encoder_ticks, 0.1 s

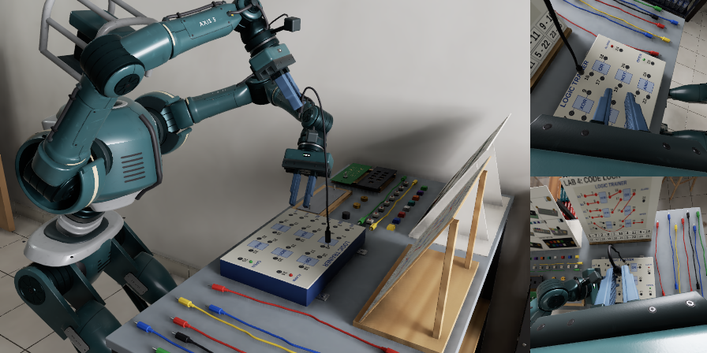R joints 141 12 -103 74 107 -87 64, 514 -34 385, 56 -4 -83, -8 -100 0, 11. L joints 110 29 -110 83 141 -56 -57, 515 15 142, -4 -64 -77, -100 7 -1, 22. Torso joints 268. Base. Camera 742 -1000 600, -27 89 -36, 96 30 0
3651,2183,871,2892,3267,1054,2771,11,3303,2378,795,2993,3652,1409,1403,22,268,0,0,2048

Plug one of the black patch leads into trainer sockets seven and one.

3642,2187,869,2920,3258,1068,2795,0,3303,2378,795,2993,3652,1409,1403,22,268,0,0,2048
